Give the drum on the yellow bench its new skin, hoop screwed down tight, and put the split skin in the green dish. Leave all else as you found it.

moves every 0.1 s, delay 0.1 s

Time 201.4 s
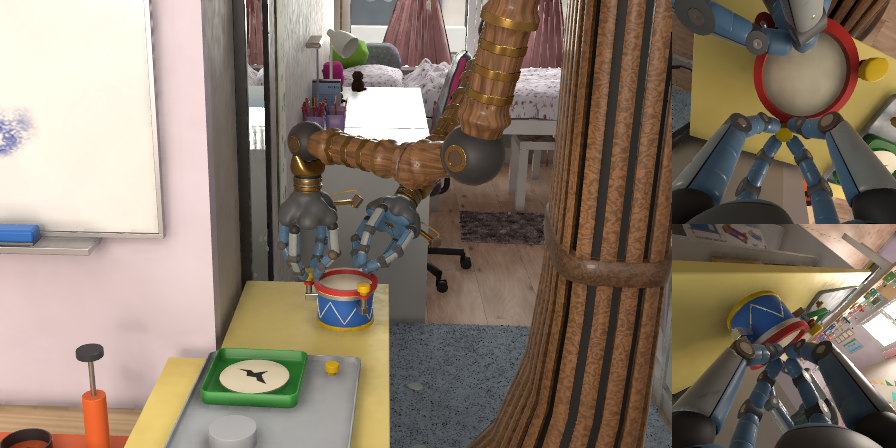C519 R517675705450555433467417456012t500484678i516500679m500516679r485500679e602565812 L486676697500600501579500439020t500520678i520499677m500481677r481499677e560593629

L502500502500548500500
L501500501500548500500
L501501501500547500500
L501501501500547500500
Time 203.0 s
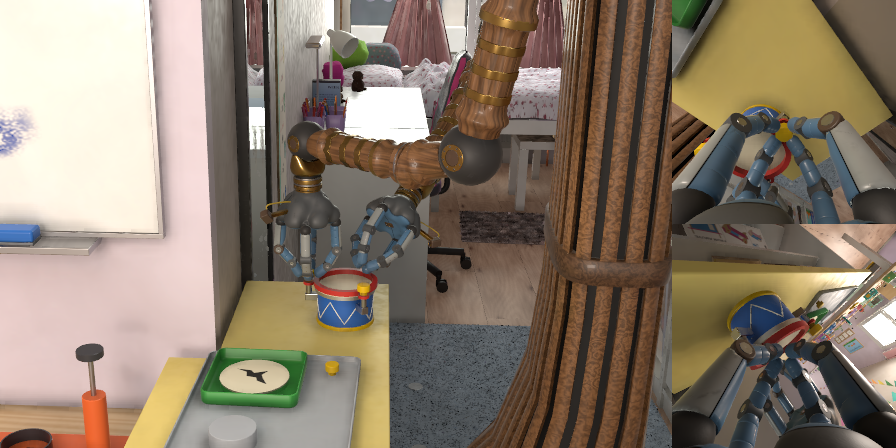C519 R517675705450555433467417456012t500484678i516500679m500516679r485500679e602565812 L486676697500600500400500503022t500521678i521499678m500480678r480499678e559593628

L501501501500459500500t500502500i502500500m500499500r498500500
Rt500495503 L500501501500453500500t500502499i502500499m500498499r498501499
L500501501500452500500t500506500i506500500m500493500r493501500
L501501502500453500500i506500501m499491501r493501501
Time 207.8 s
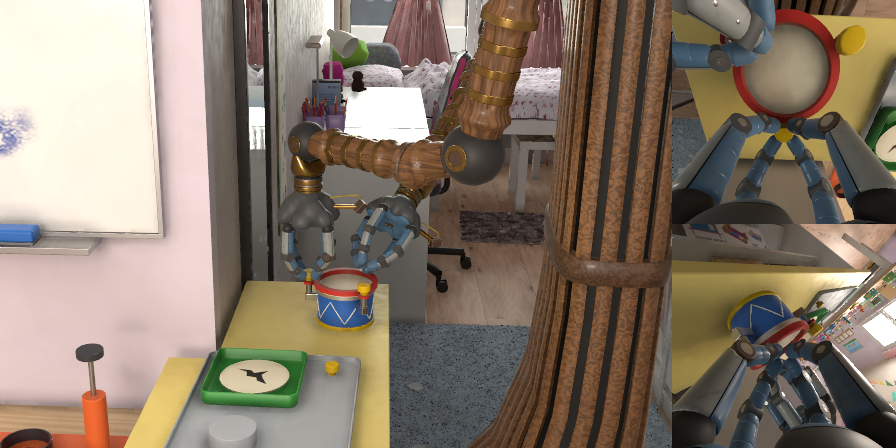C519 R517675705450555433467417456011t500485679i516500679m500516679r485500679e602565812 L486676697500600500555500417020t500520677i520499677m499481678r481500677e560593629

L501500501500548500500
L501500501500548500500
L501501501500547500500
L501501501500547500500
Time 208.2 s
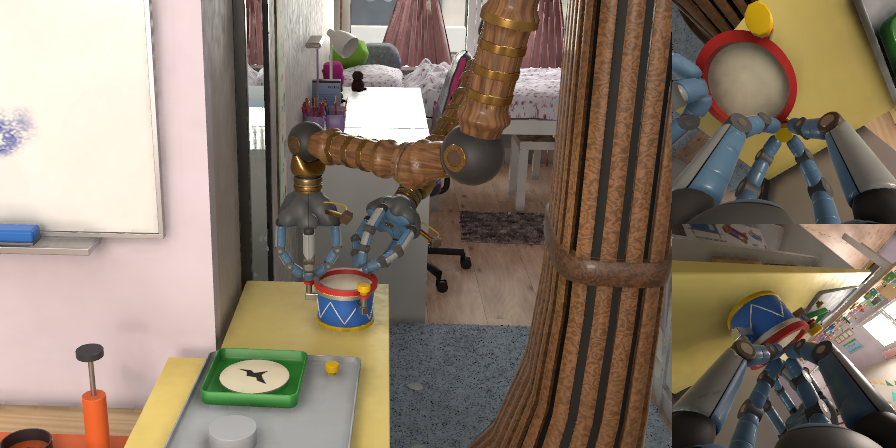C519 R517675705450555433467417456011t500485679i516500679m500516679r485500679e602565812 L486676697500600500486500401020t500520677i520499677m499481678r481500677e560593629

L501500502500547500500m503523486
L501500502500547500500
L501501501500548500500
L501501501500548500500
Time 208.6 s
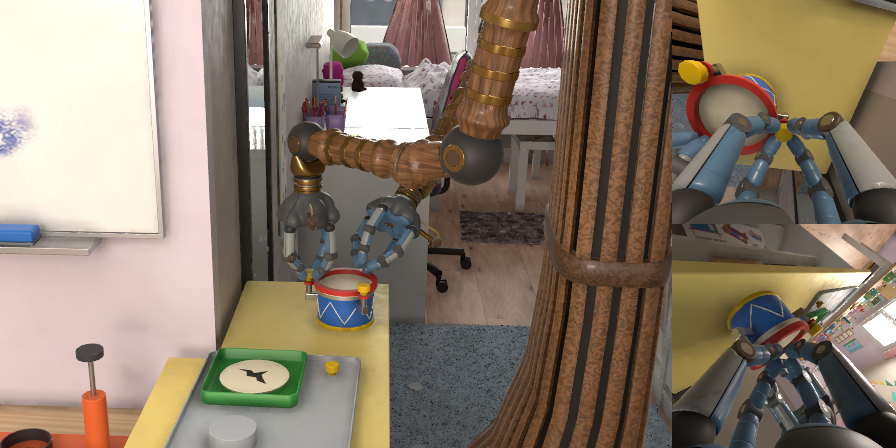C519 R517675705450555433467417456011t500485679i516500679m500516679r485500679e602565812 L486676697501600500424500435020t500520677i520500677m500481678r481500677e560593629

L501500501500547500500
Rt500493502 L501500501500547500500
L501500502500544500500t500489494i482501490m502518490r516500491
L501500502500526501500t500496498i494501497m501506497r506500497
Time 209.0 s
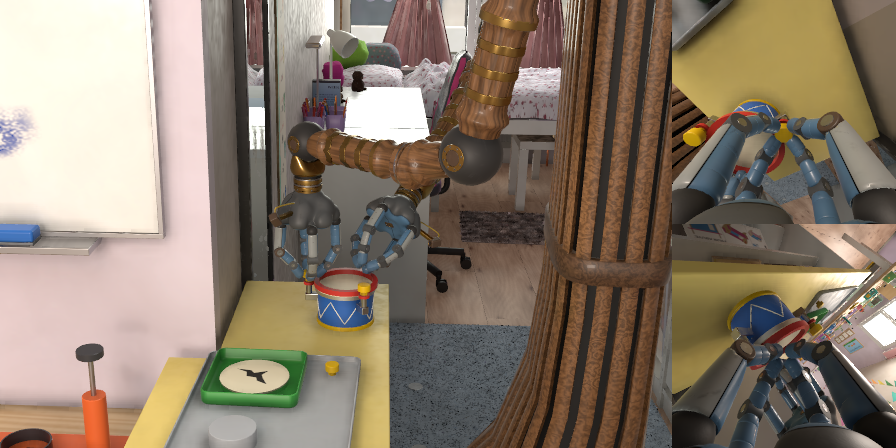C519 R517675705450555433467417456012t500484678i516500679m500516679r485500679e602565812 L486676697501600500400501500020t500520677i520500677m500480678r481500677e559593629

L500501501500503501500t500501500i501500500m500499500r499500500
Rt500494503 L500501501500479500500t500501500i501500500m500499500r499500500
L500501501500461500500t500502500i501500500m500498500r498500500
L501501501500454500500t500502499i502500499m500498499r498501499
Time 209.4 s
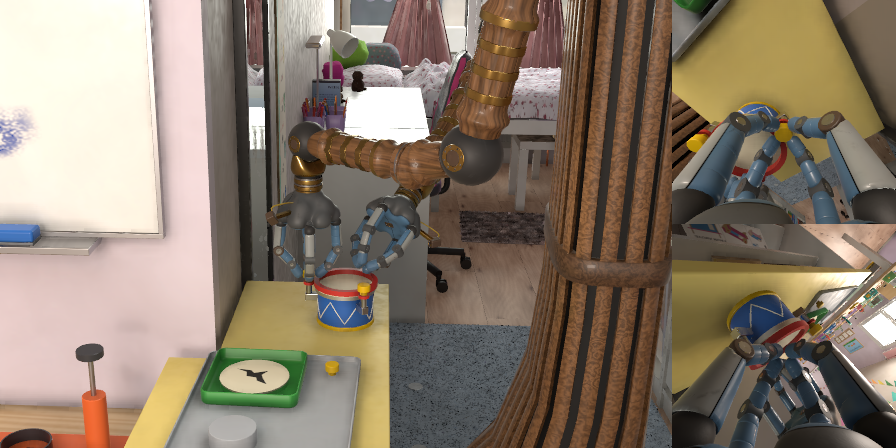C519 R517675705450555433467417456012t500484678i516500679m500516679r485500679e602565812 L486676697500600500403500476024t500522678i522500678m500478678r478500677e559593629

Rt500494504 L501501501500453500500t500506500i506500500m499494500r494501500
L501501501500453500500t500506501i506500501m500493501r493500501
L501501502500453500500t500505501i506500501m500494501
Rt500494503 L501501502500453500500i503500501
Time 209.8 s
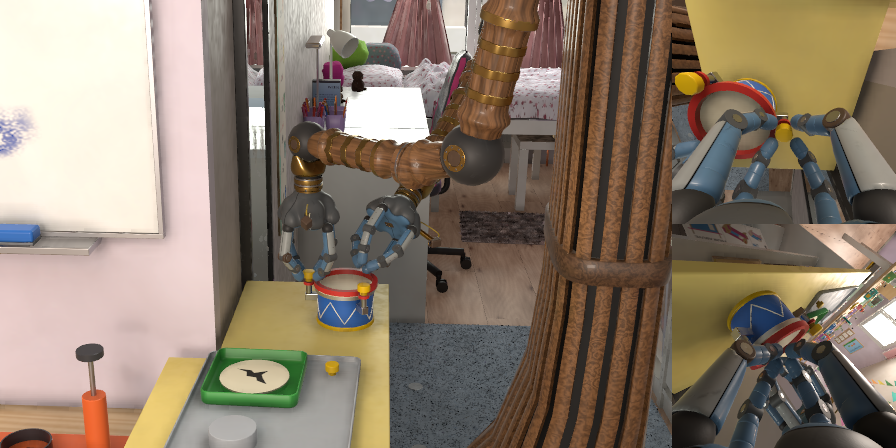C519 R517675705450555433467417456011t500485679i516500679m500516679r485500679e602565812 L486676697500600500443500418037t500528678i528500678m500472679r472500678e560593629

L500501501500453500500r498500501
L500501501500453500500t500501500
L501501501500453500500
L501501501500453500500
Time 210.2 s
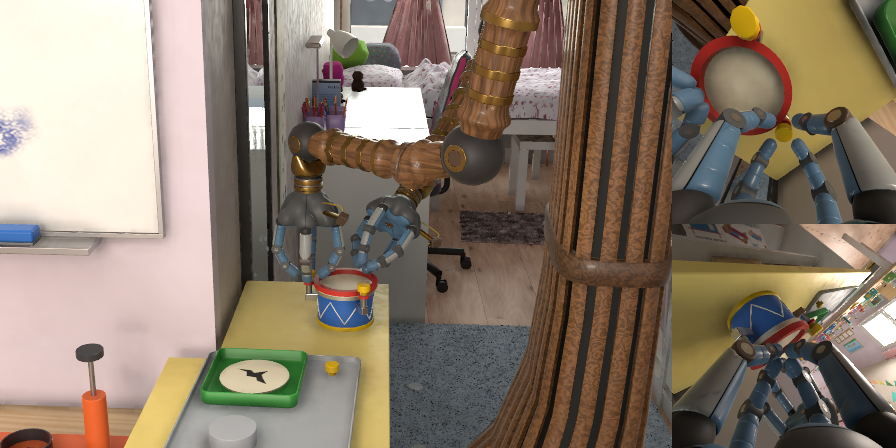C519 R517675705450555433467417456011t500485679i516500679m500516679r485500679e602565812 L486676697500600500511500401039t500529678i529500679m500471679r471500678e560593629

L501501501500453500500
L501501502500453500500
L501501502500453499500
L500500501500453500500
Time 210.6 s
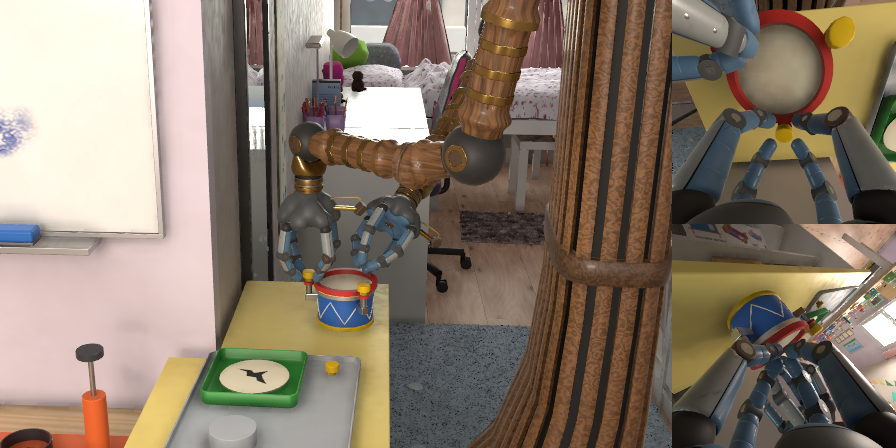C519 R517675705450555433467417456011t500485679i516500679m500516679r485500679e602565812 L486676697500600500574500433039t500529678i529500679m500471679r471500679e560593629

L500500501500453500500
L501501501500453500500
L501501501500453500500
L501501501500453500500
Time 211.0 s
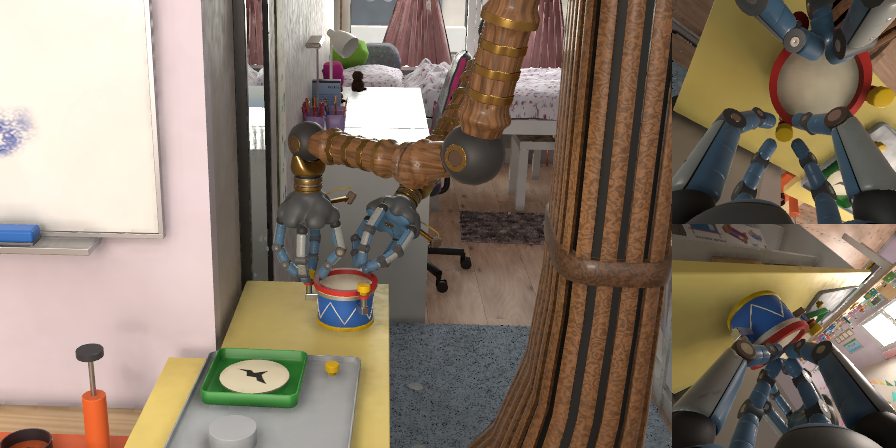C519 R517675705450555433467417456011t500485679i516500679m500516679r485500679e602565812 L486676697500600500600500499039t500529678i529500679m500471679r471500679e560593629

L501501501500453500500
L501501501500453500500
L501501501500453500500
L501501502500453501500
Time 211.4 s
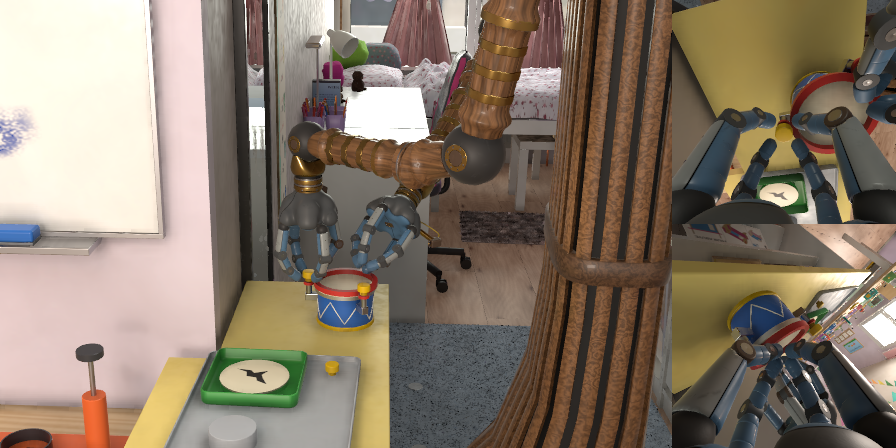C519 R517675705450555433467417456011t500485679i516500679m500516679r485500679e602565812 L486676697500600500576500565039t500529678i529500679m500471679r471500679e561593629

Rt500494502 L501501502500453501500
L501501501500453500500i499500500m500501500
L500501501500453500500t500495500i494500500m500506500r506500500
L500501502500453500500t500490500i490500500m500510500r510500500
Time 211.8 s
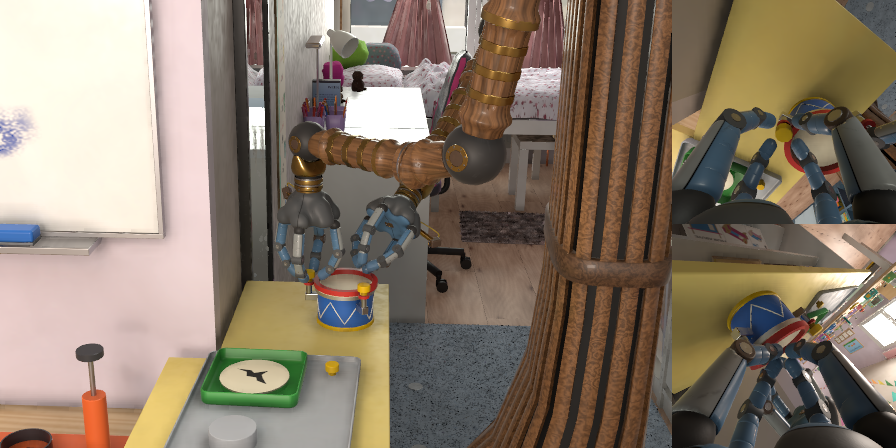C519 R517675705450555433467417456012t500484678i516500679m500516679r485500679e602565812 L486676697500600500513500599037t500529678i528500679m500472679r471500679e561593630

Rt500494503 L501501502500462500500t500497499i494500498m500506498r506500498
L501501501500481500500t500500501i499500500m500501500r501500500
L501501501500495500500t500497500i497500500m499500500r503500500
Lt500495498i493500497m500507497r507500497
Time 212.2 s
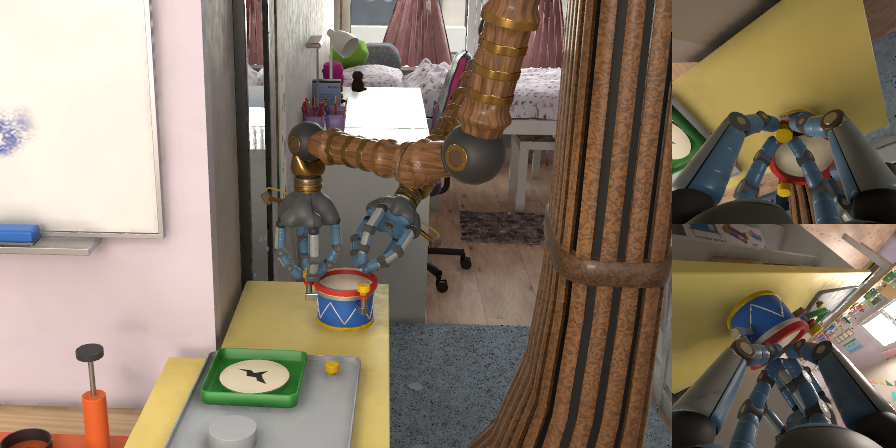C519 R517675705450555433467417456012t500484678i516500679m500516679r485500679e602565812 L486676697500600500478500598028t500524679i523500679m500477679r477500679e561593630

Lt500489494i483500491m500518491r517500491
Lt500484491i475500484m500526485r525500485
L501500501500509500500t500485492m500523486
L501500501500528500500t500487493i479499488m500520489r520499488
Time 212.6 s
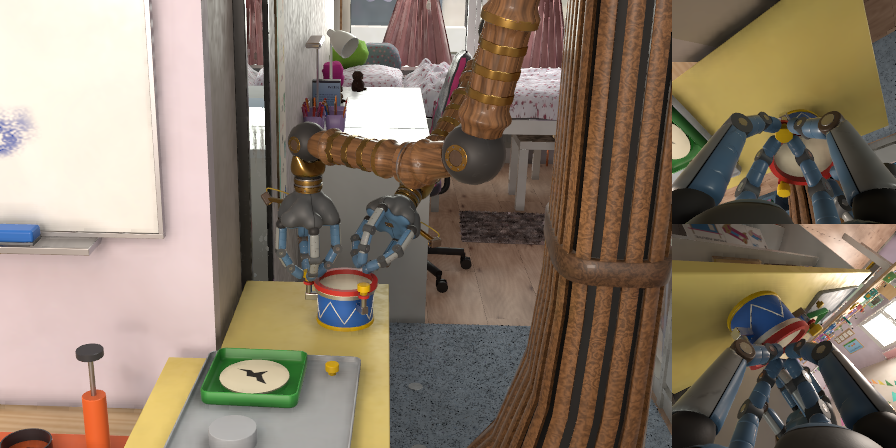C519 R517675705450555433467417456012t500484678i516500679m500516679r485500679e602565812 L486676697500600500484500599020t500520677i520500677m499480677r480501677e561593630

L501500501500543500500t500491495i484500491m501515492r515499491
L501500501500547500500t500490494i482500490m501517490r518499490
L501500502500547500500t500487492i478501487m501521487r522499487
L501500502500548500500t500486492i477501486m501522487r523499486
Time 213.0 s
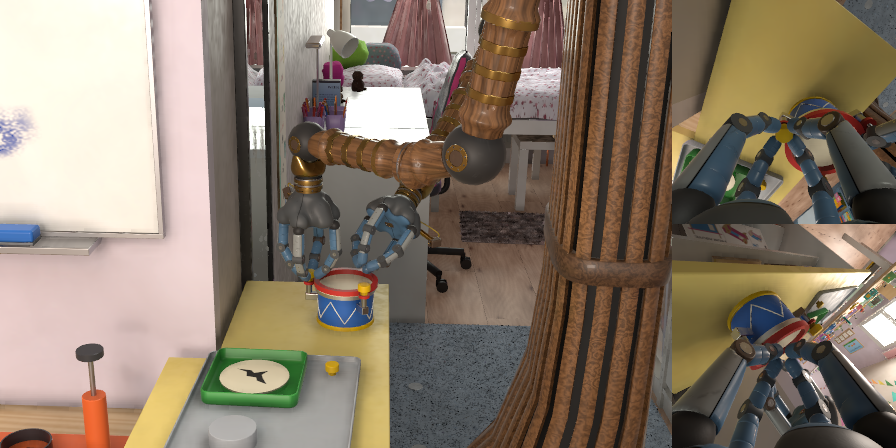C519 R517675705450555433467417456012t500484678i516500679m500516679r485500679e602565812 L486676697500600500549500587020t500520677i520500677m499480677r480501677e561593630

L500500501500548500500
Rt500494503 L500501501500547500500
L500500501500547500500
L501500501500548500500
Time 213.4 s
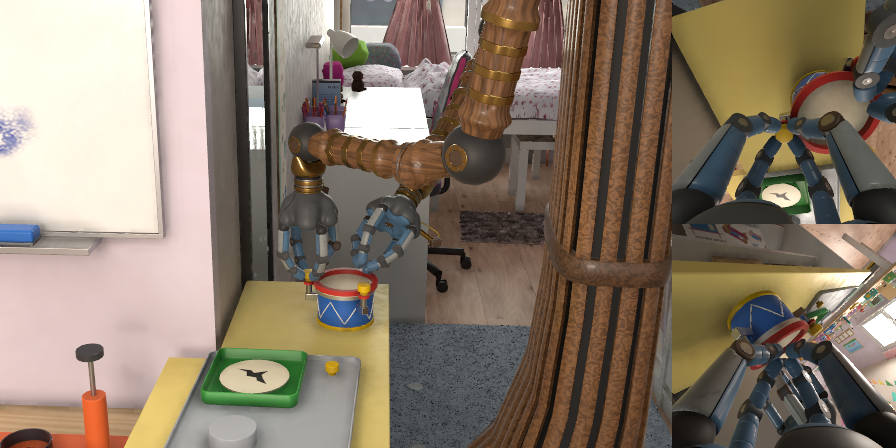C519 R517675705450555433467417456012t500484678i516500679m500516679r485500679e602565812 L486676697500600500595500532020t500520677i519500677m499481677r480501677e561593629

L501500501500548500500
L500500501500547500500
L500500502500547500500
L500500502500547500500
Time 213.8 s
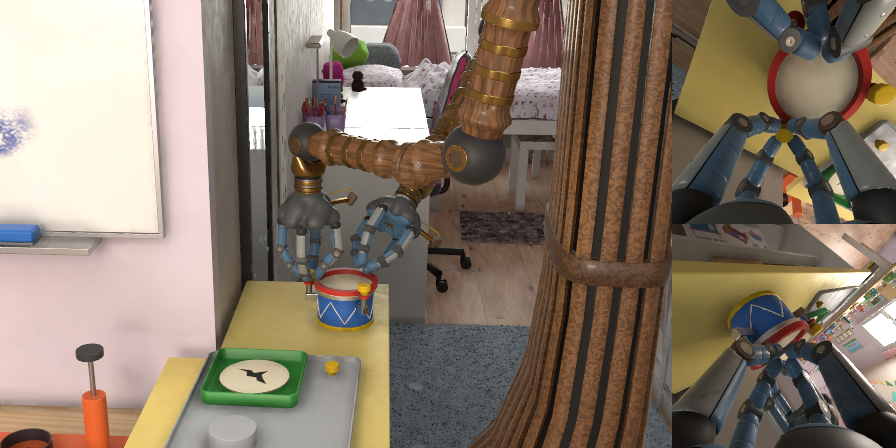C519 R517675705450555433467417456012t500484679i516500679m500516679r485500679e602565812 L486676697500600500592500461020t500520677i519500677m499481677r480501677e560593629

L501500501500547500500
L501500501500548500500
Rt500495504 L500500501500548500500
L500500501500547500500
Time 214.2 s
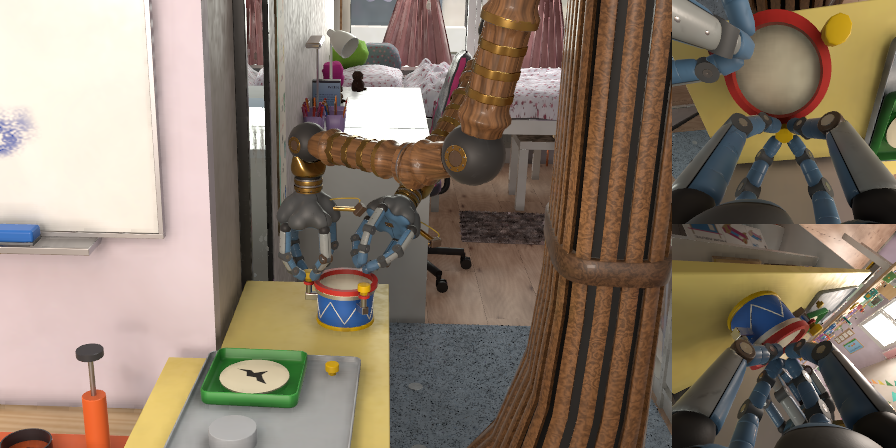C519 R517675705450555433467417456011t500485679i516500679m500516679r485500679e602565812 L486676697500600500542500409020t500520677i519500677m499481677r480501677e560593629

L501500502500547500500
L501500502500547500500i477502486m502522487r523498486
Rt500493502 L501500501500548500500
L501500501500548500500
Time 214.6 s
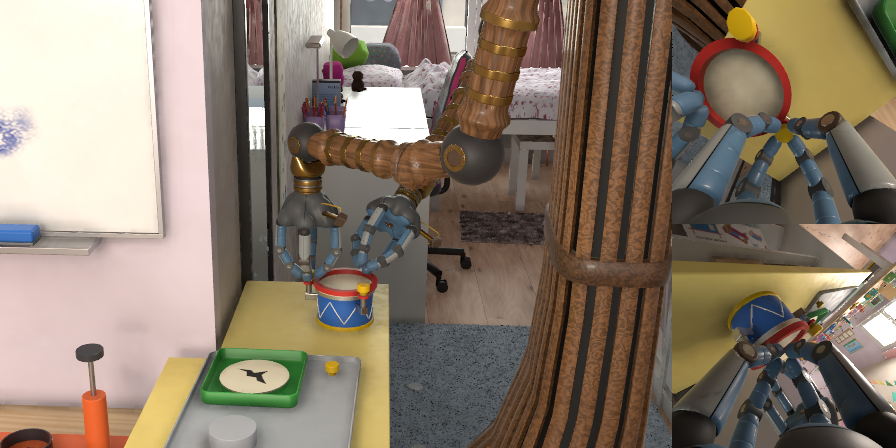C519 R517675705450555433467417456011t500485680i516500679m500516679r485500679e602565812 L486676697500600500472500404020t500520677i519500677m499481677r480501677e560593629

L501500501500547500500
L501500501500547500500
L501500501500547500500
L501500502500548500500
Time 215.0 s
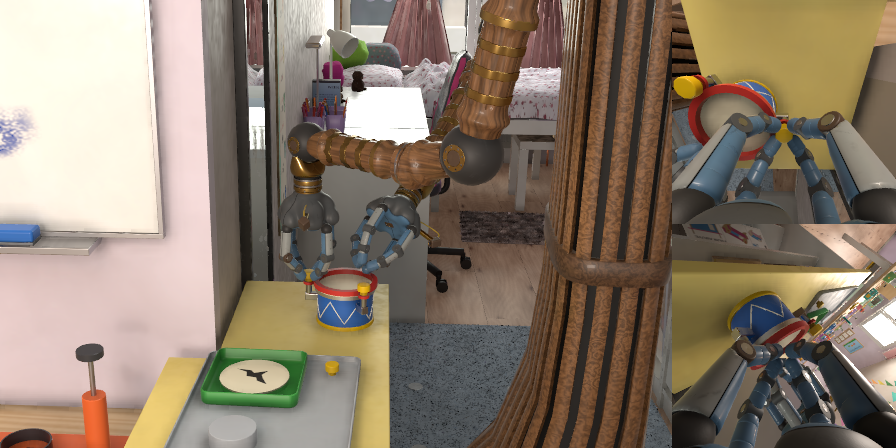C519 R517675705450555433467417456011t500485679i516500679m500516679r485500679e602565812 L486676697501600500415501447020t500520677i519500677m500480677r480501677e560593629

L501500502500548500500
L501500501500547500500
L501500501500547500500
L501500501500548500500
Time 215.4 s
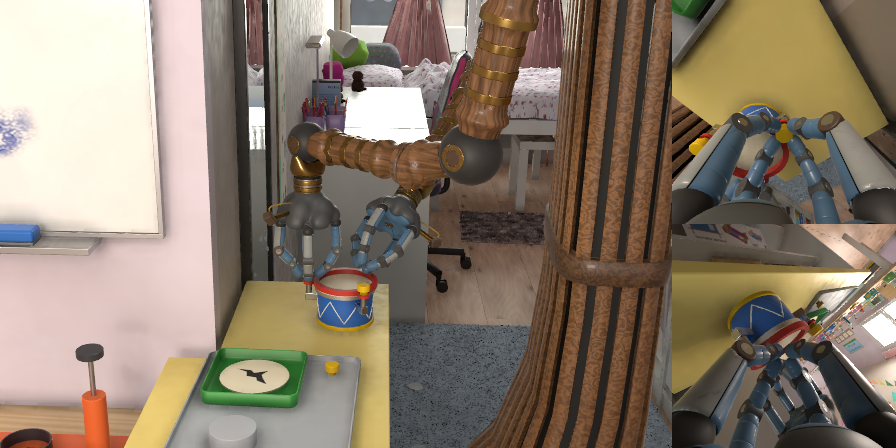C519 R517675705450555433467417456011t500485679i516500679m500516679r485500679e602565812 L486676697500600500401501517020t500520677i519500677m499481677r480501677e559593629

Rt500493502 L501501501500537500500
L501501501500517500500
Lt500489493i481503489m504519489r520497488
L501500501t500487493i479503488m504521488r522497487
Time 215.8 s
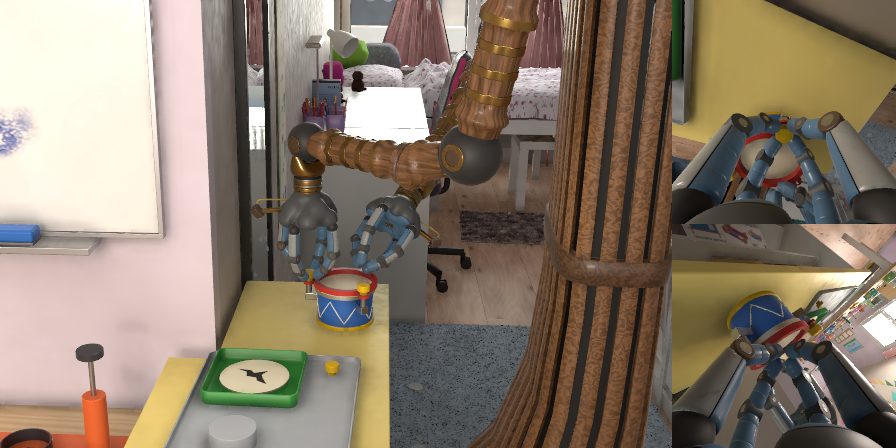C519 R517675705450555433467417456012t500484678i516500679m500516679r485500679e602565812 L486676697500600500412500548020t500520677i519500677m498481677r480502677e559593628

Rt500494503 Lt500486492i478503487m504522487r523496486
hold
Lt500489494i483503490m503517490r518497490
R502500502 L501500502500499500500t500496498i494501497m501506497r506499497
R502498503 L501498501500497500500t500501500i501500500m500499500r499500500
R502495503t500496503 L501492501t500501500i501500500m500499500r499500500
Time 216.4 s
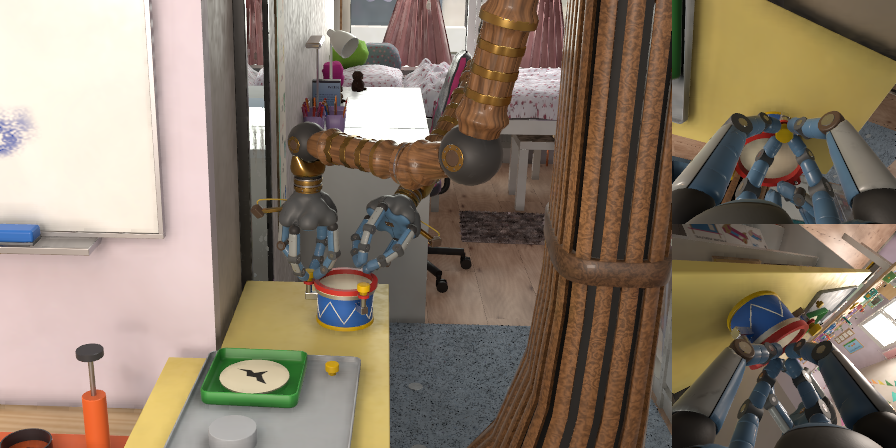C519 R517674705450555433467417456014t500482679i516500679m500516679r485500679e603565813 L486676697500600500411500546022t500521677i520500678m498479678r479502678e559593628

R503491503500500500500 L500485501t500502500i502500500m500499500r499500500
R504485502501500499500t500502500 L500479499t500502499i502500499m500498499r498500499
R503480501502500498500t500502498i503500500m500503500r497500500 L500476495500498501500t500500501i499500501m502500501r501498501
R502476498503501496500t500496497i508500500m500508500r491500500 L498474482503486503500t500497501m502502501r502498501
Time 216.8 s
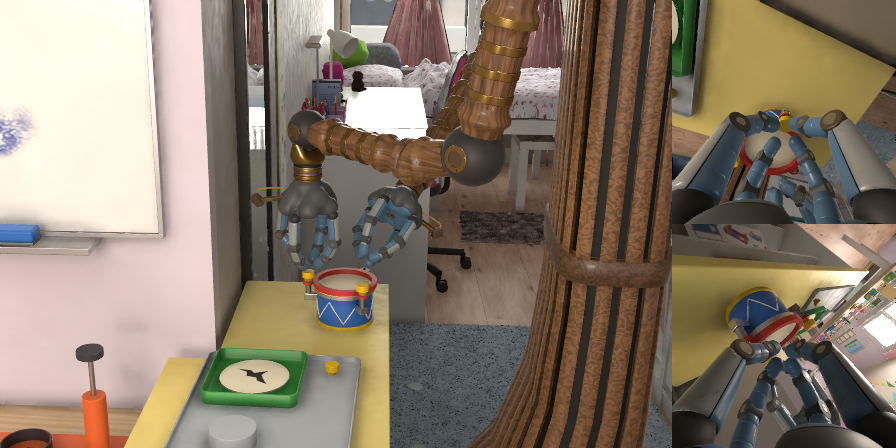C519 R518667706451557434465418454016t500481681i516500679m500516679r485500679e604561817 L486667696500600500410499544026t500523677i522500678m499478677r477501678e561593627

R501476493505501495500t500489498i514500500m500514500r486500500 L495474468507473505500t500493501m501502501
R497485478507501493500t500489499i513500500m500513500r486500500 L495483457511465505500t500497501i496500500m500504500r505500500
R493496466509502491500 L494493451513462504500t500496500i495500500m500504500r505500500
R490505459510503489500t500497500 L493498450513462503500t500498500i496500500m500504500
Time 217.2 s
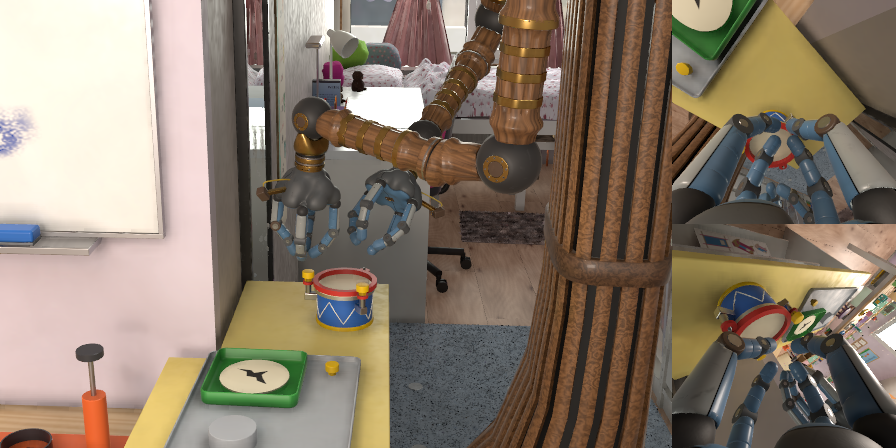C519 R517661698457569442456428447040t500470679i529500678m500529679r470500678e598561817 L483659679490599514401490497017t500518679i518500679m500481679r481500679e580595620

R488511458510503489500e475543453 L492498452514464502500t500496498i494500497m500505497r506500497
R488513456511503489500e479547441 L493498452515464501500t500501500i499500500m500501500r501500500
R488514455512503489500e477547431 L494498451517463500500t500495497i491500495m500508495r509500495
R489513456512503489500e477544426 L495498453517465499500t500490495i485500491m500515492r515500491
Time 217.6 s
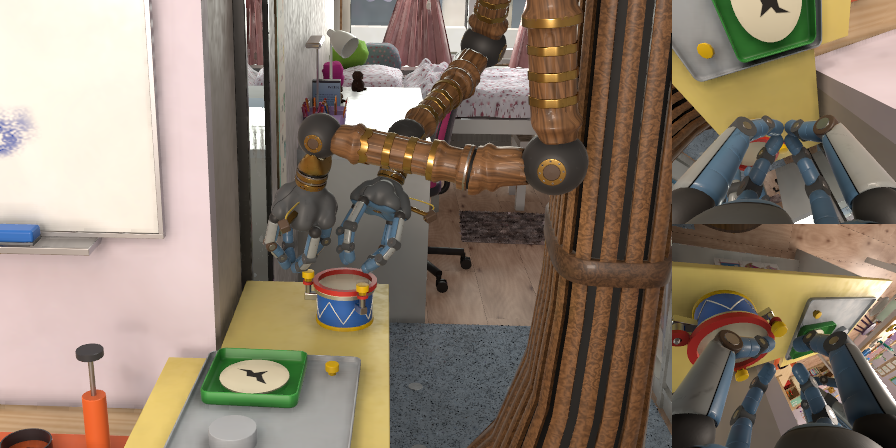C519 R511666678467584456442445439043t500469679i531500678m500531679r469500678e588577798 L479657658477593528418497443010t500515677i513500677m500485677r486500677e597593619

R489513459511503490500e481539422 L495499456517468498500t500486492i480500487m500519488r520500487
R490511462510503491500e487534419 L494499459517471497500t500491495i486500492m500514492r513500492
R491511465510503492500e492528417 L495499463517475496500t500505502i506500503m500494503r494500503
R491511467510503493500 L495499465516477496500t500503502i503501502m500497502r497500502e498500501
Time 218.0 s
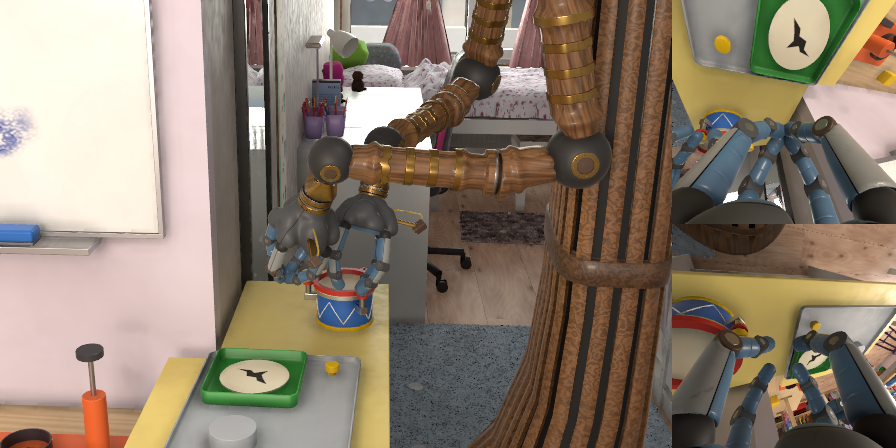C519 R507672662479593470433464435043t500469679i531500678m500531679r469500678e583589770 L476656639467586539451520415004t500512676i510500676m500488676r489500676e604592622

R492510469509503493500 L496499467515478495500t500502501e495501498
R494509471508503494500 L496499470515480495500t500498499i497500498m500503498r503500498e491502496
R494509473508503495500 L496498471515481495500t500493496i490499494m500510494r510500494e488503497
R494510473508503494500 L496499470515481494500t500491495i487499492m500513492r513500492
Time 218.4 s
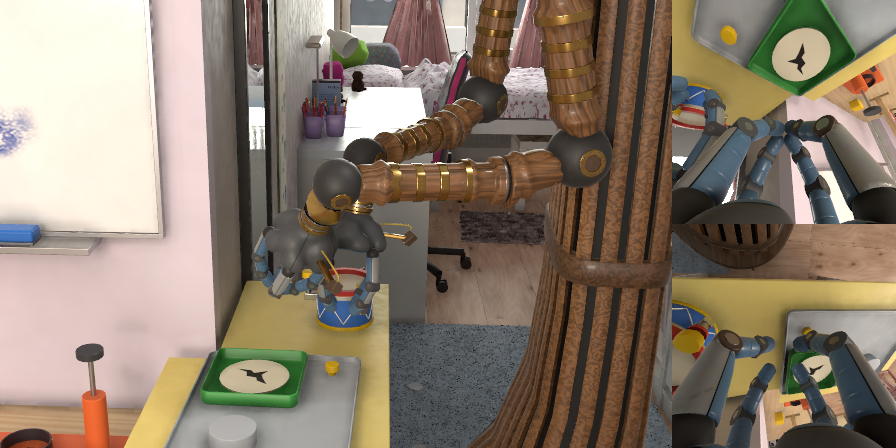C519 R504676648488598483428480434043t500469679i531500678m500531679r469500678e583594741 L473655625460578547482544412006t500513677i511500676m500488676r489500676e603592622

R493510471509503494500e497493406 L496499466518480493500t500495498i493500497m500507497r507500497
R491510468510503494500e484486411 L494498462521478492500t500502501i502500501m500499501r498500501
R487509469510503495500e474482417 L494499459523477490500m500498501
R487506472509502496500 L494499457525478489500t500503502i506500503m500496503r495500503
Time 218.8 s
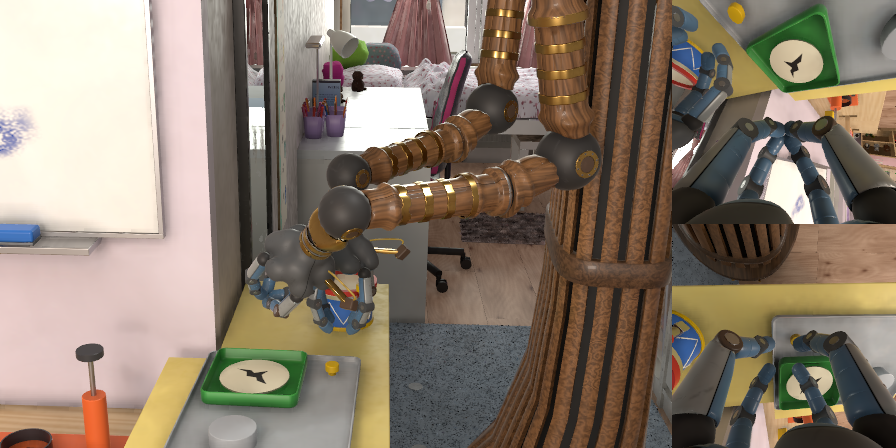C519 R502680636498600494424495435043t500469679i531500678m500531679r469500678e580592713 L470654609452568556516569430008t500514677i512500676m500487677r488500676e596593622

R491503484505501498500 L495499462522481490500i504500502
R499502495502501499500 L496499474516487492500m500498502
L499499487509493495500
R503501504500500501500
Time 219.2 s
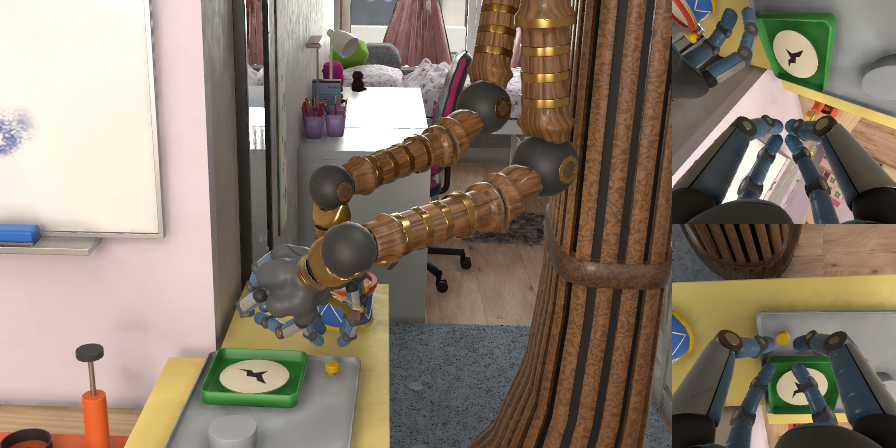C519 R499681632501600500423500436043t500469679i531500678m500531679r469500678e576589704 L468653596447558562538581455013t500516679i515500678m500484679r484500679e588594619

hold
L501501501
R501501500
hold
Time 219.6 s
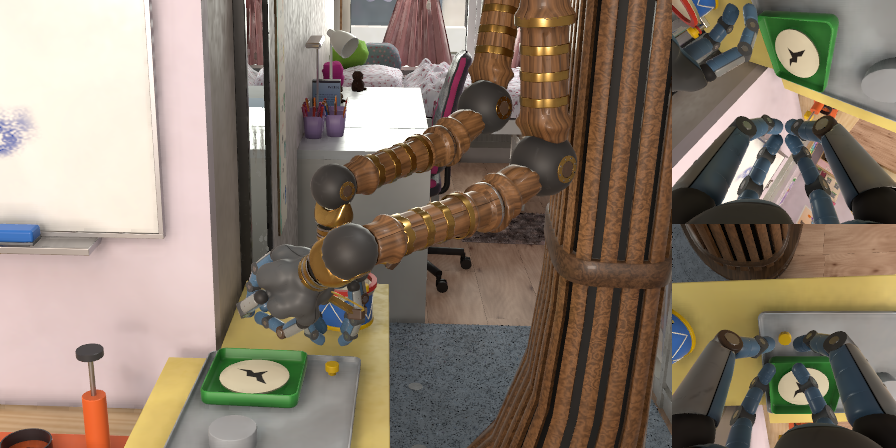C519 R499681632500600500423500436043t500469679i531500678m500531679r468500678e577589704 L468653596447559562538581456013t500516679i516500678m500484679r484500679e588594619

hold
hold
hold
hold
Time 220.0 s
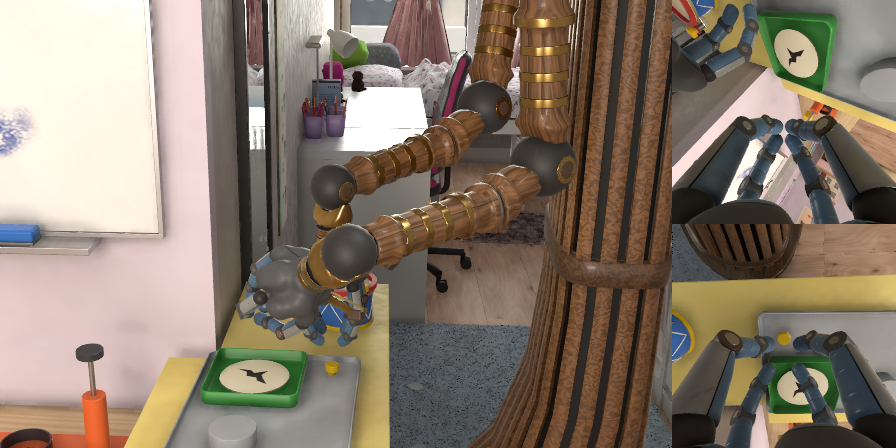C519 R499681632500600500423500436043t500469679i531500678m500531679r469500678e577589704 L468653596447559562538581455013t500516679i516500678m500484679r484500679e588594619

hold
hold
R502500502
R502500502
hold
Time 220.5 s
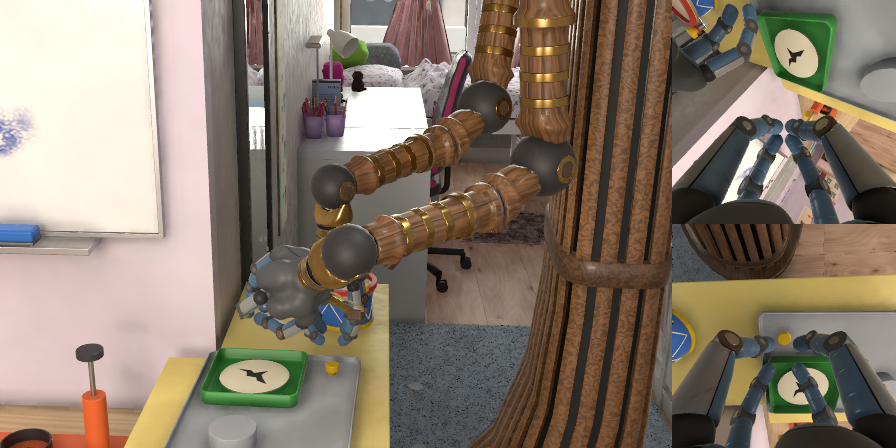C519 R499681632500600500423500436043t500469679i531500678m500531679r469500678e577589705 L468653596447559562538581455013t500516679i516500678m500484679r484500679e588594619

hold
R502508501
R502516500
R502524501
R502528501
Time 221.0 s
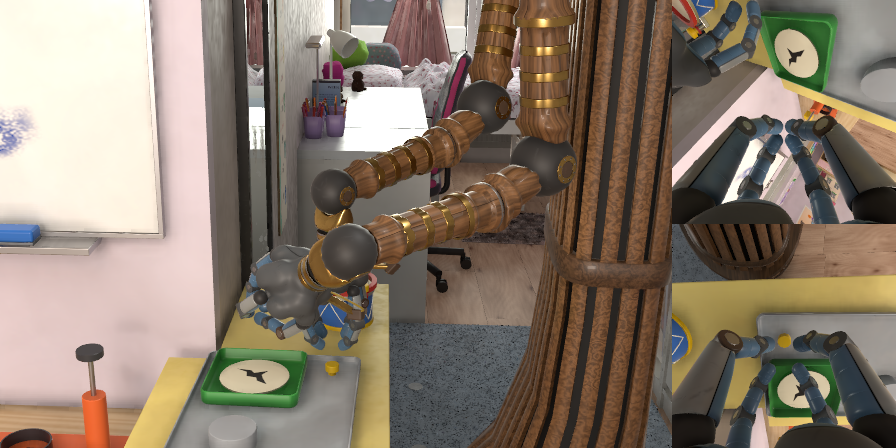C519 R499685632500600500423500436043t500469679i531500678m500531679r469500678e575588703 L468653596447559561538581455013t500516679i516500678m500484679r484500679e588594619

R502524501
R502518501t500502500i498500500m500497500r502500500
R502514502t500508500i493500500m500492500r507500500
R502510501t500511500i489500500m500488500r511500500
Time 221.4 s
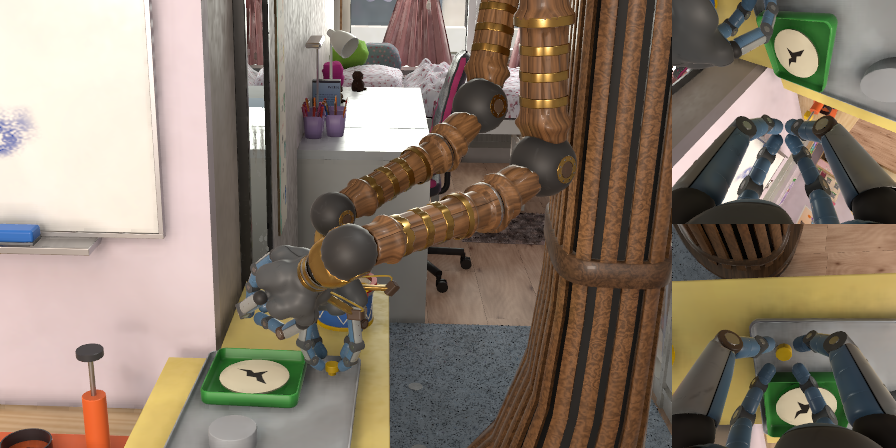C519 R499696632500600500423500436040t500470679i530500678m500530679r469500678e573587700 L468653596447559561538581455013t500516679i516500678m500484679r484500679e588594619

R502506501t500505500i495500500m500499499r505500500
Rt500505498i492500497m500492496r508500497
Rt500511494i484500491m500483491r516500491
Rt500517491i476500486m500474486r524500486
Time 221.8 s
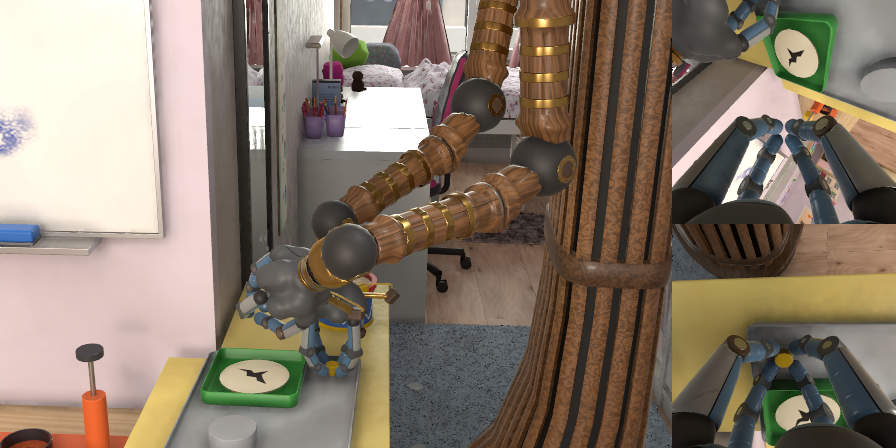C519 R499698632500600500423500436023t500479678i521500678m500522677r478500678e573587700 L468653596447559562538581455013t500516679i516500678m500484679r484500679e588594619

Rt500516491i477500487m500476487r523501487
hold
hold
Le489501490
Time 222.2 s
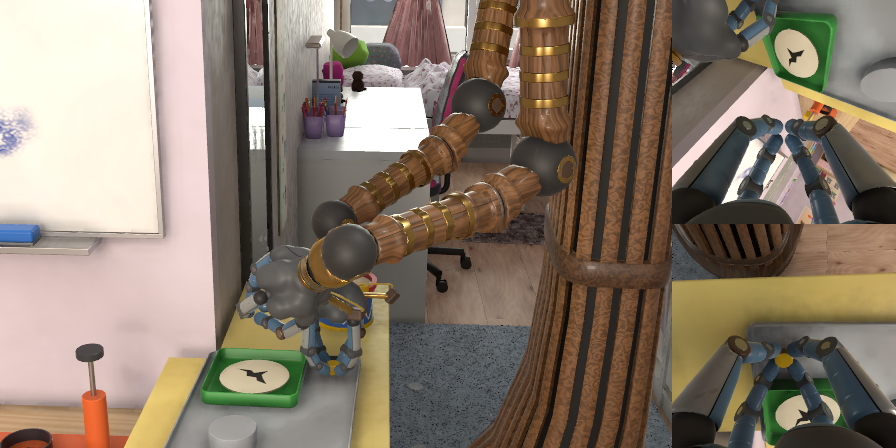C519 R499698632500600500423500436020t500480677i519500677m500519677r480499677e573587700 L468653596447559562538581455013t500516679i516500678m500484679r484500679e588594619

hold
hold
R502494501 L502501502
R502486501 L503501505e491501492
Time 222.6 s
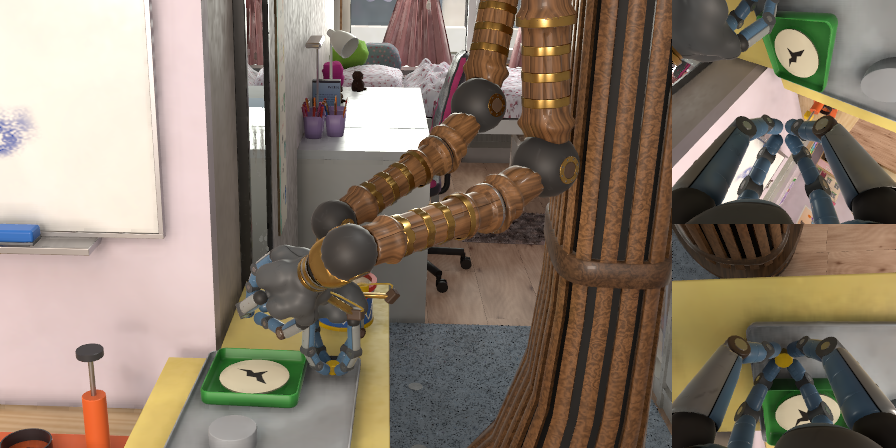C519 R499697632500600500423500436020t500480677i519500677m500519677r480499677e573587700 L468653596447559562538581455013t500516679i516500678m500484679r484500679e589594618

R501477502 L505501508500501500500
R502471502 L506501511
R502463502500491500500 L507502515500502500500
R501456502500479500500 L509503521499503500500
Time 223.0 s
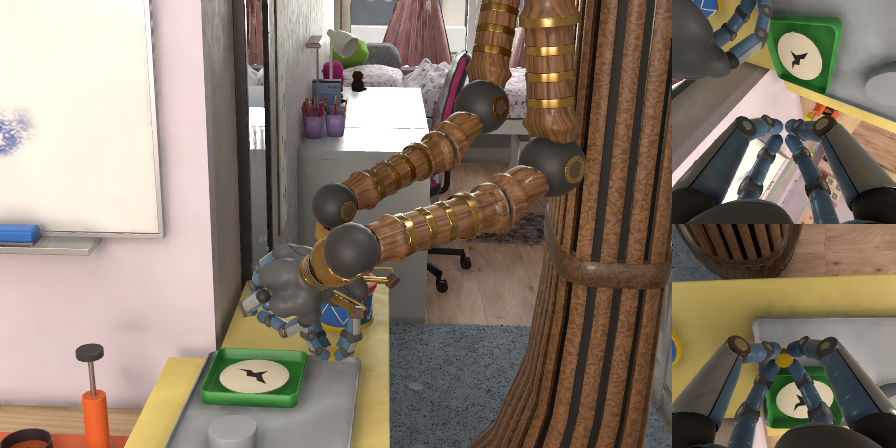C519 R499686632499600499425499434020t500480677i519500677m500519677r480499677e576589705 L470653599448558562537581455013t500516679i516500678m500484679r484500679e593594618

R502454510501473499500 L512503526499504500500
R504457519501472499500 L515503531500504500500
R508470532500472499500 L517504536500505499500
R510485544500472499500 L518504540500506500500
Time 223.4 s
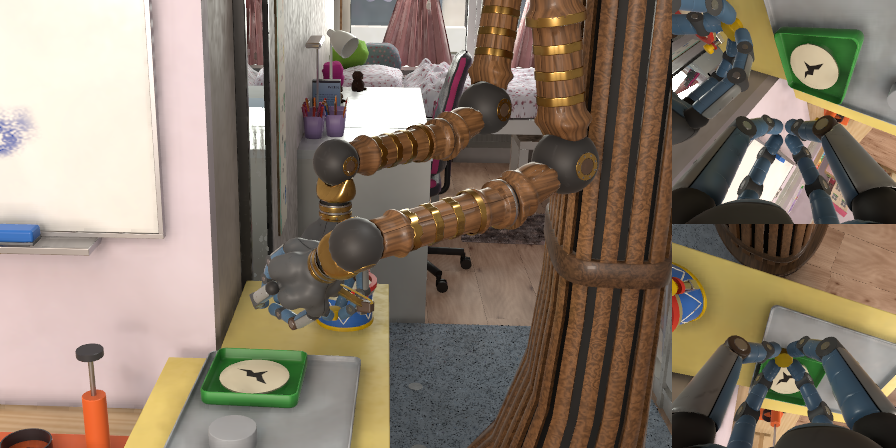C519 R500666637499600499456499410020t500480677i519500677m500519677r480499677e579592715 L475654611452559565535581453013t500516679i516500678m500484679r484500679e601592620

R511495550501472499500 L518504543500506500500
R510499549501473500500m499476486r521500487 L519505544500506500500
R501500501500500500500 L501500501500500500500
L493498481
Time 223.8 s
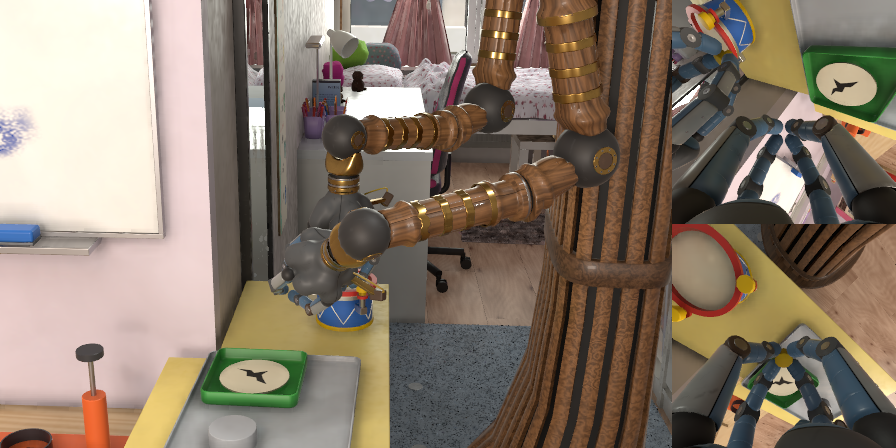C519 R504663656499600500491500400020t500480677i519500677m500519677r480499677e583594727 L482656629458559569531581450013t500516679i516500678m500484679r484500679e607591621

hold
hold
R502500503
hold
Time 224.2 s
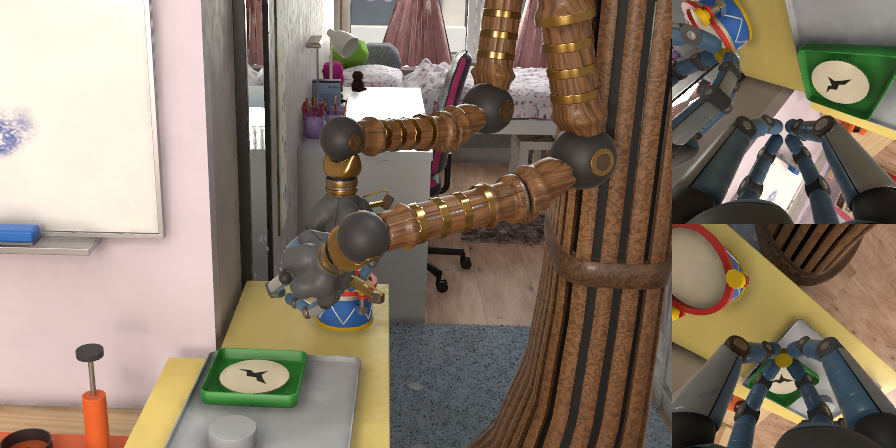C519 R503663649500600500481500402020t500480677i519500677m500519677r480499677e582594724 L480655622456559568532581451013t500516679i516500678m500484679r484500679e605591620

hold
Le492502490
Le494502486
Le494502486
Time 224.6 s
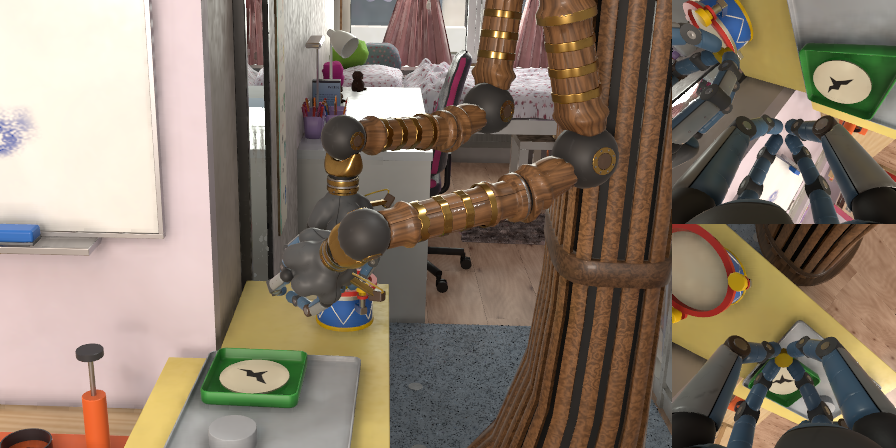C519 R503663650500600499481499402020t500480677i519500677m500519677r480499677e582594724 L480655623456559568532581451013t500516679i516500678m500484679r484500679e606591618

Le495501487
Le495501487
Le495501487
Le495501487
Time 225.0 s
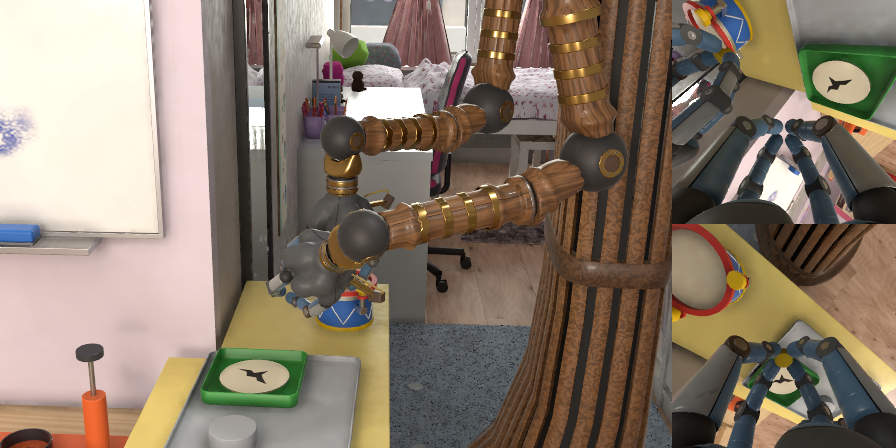C519 R503663649500600499481499402020t500480677i519500677m500519677r480499677e582594724 L480655623456559568532581451013t500516679i516500678m500484679r484500679e608590612

Le495501487
Le495500486
Le495500486
Le495500487
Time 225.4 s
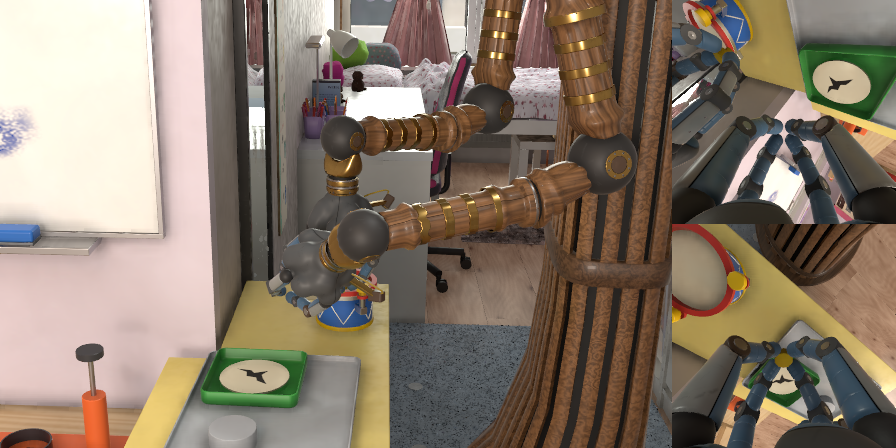C519 R503663649500600499481499402020t500480677i519500677m500519677r480499677e582594724 L480655623456559568532581451013t500516679i516500678m500484679r484500679e610589606

Ri479500487m500476485 Le495500486
Le495499486
Le496499485
Le496499485
